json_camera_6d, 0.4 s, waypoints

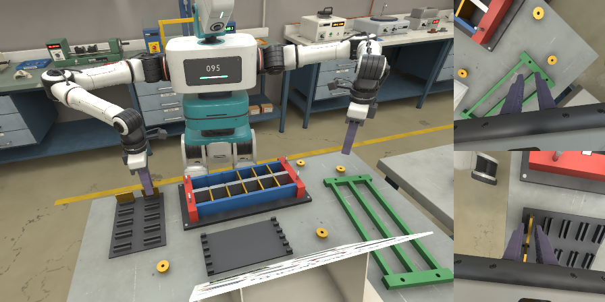R -264 127 849, 5 81 59, 24 56 -79, 23. L 387 -10 805, 5 81 59, 49 -53 69, 23. Base. Camera 1464, -4 -81 -59
{"right": {"position": [-0.264, 0.127, 0.849], "rotation": [0.969, -0.181, 0.168, 0.243, 0.563, -0.790], "gripper": 0.023}, "left": {"position": [0.387, -0.010, 0.805], "rotation": [-0.872, -0.255, 0.418, 0.488, -0.532, 0.692], "gripper": 0.023}, "base": [0.000, 0.000, 0.000]}

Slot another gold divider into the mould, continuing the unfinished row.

{"right": {"position": [-0.263, 0.138, 0.857], "rotation": [0.968, -0.183, 0.169, 0.244, 0.560, -0.791], "gripper": 0.023}, "left": {"position": [0.387, -0.010, 0.805], "rotation": [-0.872, -0.255, 0.418, 0.488, -0.532, 0.692], "gripper": 0.023}, "base": [0.000, 0.000, 0.000]}
